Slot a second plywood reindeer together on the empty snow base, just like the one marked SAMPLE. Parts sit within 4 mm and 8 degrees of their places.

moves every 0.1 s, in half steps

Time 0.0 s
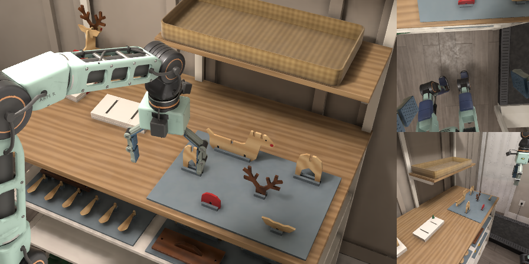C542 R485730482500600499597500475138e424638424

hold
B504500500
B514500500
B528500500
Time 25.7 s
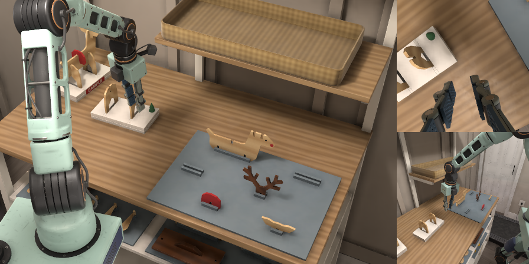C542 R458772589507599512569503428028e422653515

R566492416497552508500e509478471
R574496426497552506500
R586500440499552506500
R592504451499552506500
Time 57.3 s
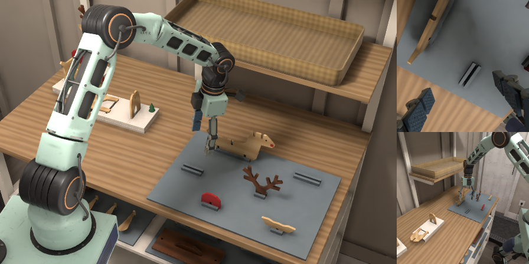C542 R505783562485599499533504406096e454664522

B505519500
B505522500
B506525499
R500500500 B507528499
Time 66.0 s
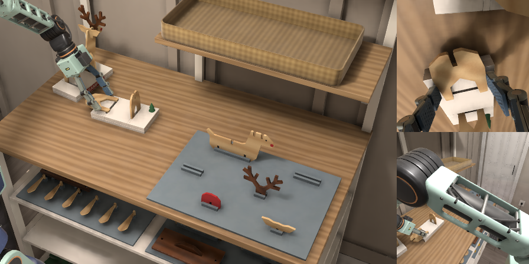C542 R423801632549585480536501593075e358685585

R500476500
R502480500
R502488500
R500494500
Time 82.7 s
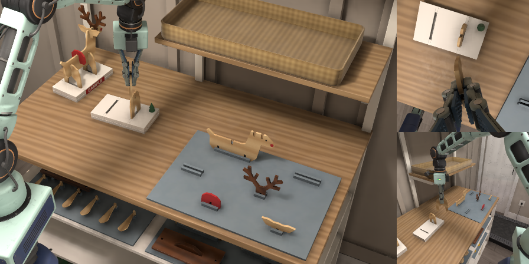C542 R451758602492600499599508509005e410656536

R428542587501552506500
R438564585501548504500
R450578575504542503500
R461582560504534503500
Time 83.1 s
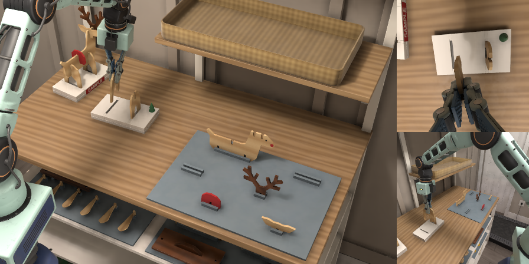C542 R437771620489599502596511474005e407665548

R472578546504528503500
R487558526502518500500
R496536511502510500500
R499514504
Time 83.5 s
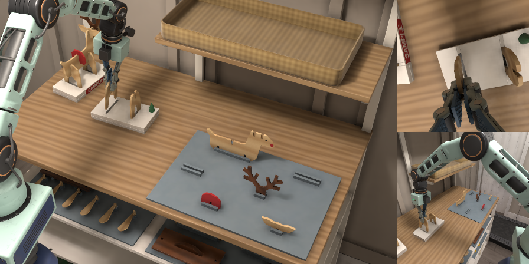C542 R433783627489599504591512460005e406672555

hold
hold
R502500500
hold
R502506500
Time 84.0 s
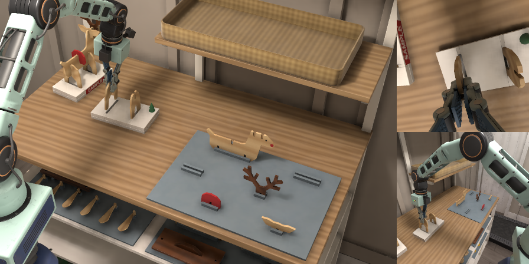C542 R433784627489599505591512460005e406672555

R502510500
R500512502500500502500
R500510502
R500510500
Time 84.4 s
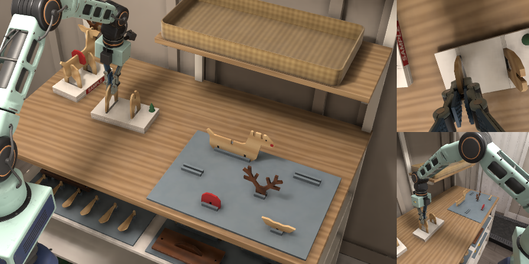C542 R433787628488599505591513460005e407674556

R502508498
R504504499
R507504497
R505504497
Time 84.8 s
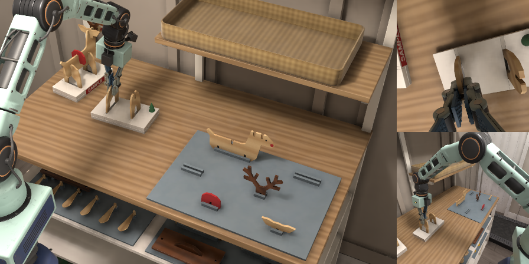C542 R434787627487599505591514460005e408674556

R502504498496500497500
R498506500495500493500
R494508501495500491500
R493508503496500489500
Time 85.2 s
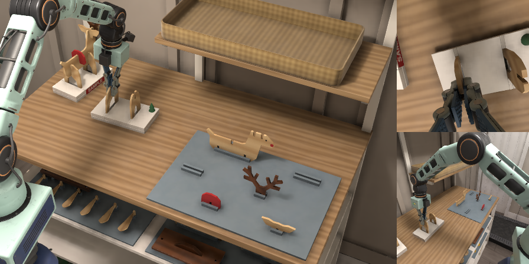C542 R433788628491600503591510460005e406675557

R493506503495500491500
R493506503495500491500
R493506503497500491500
R495508503499500494500
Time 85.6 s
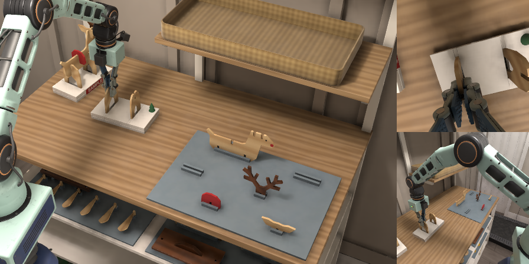C542 R432790628498600500591502459005e401676559

R496508501
R498504502498500500500
hold
R500504500500500500500
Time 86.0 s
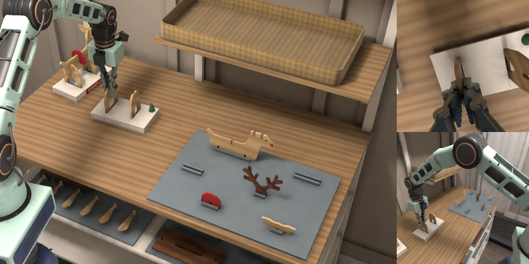C542 R432790628499600499591501459005e400677560

hold
hold
R500504500500500500522
hold
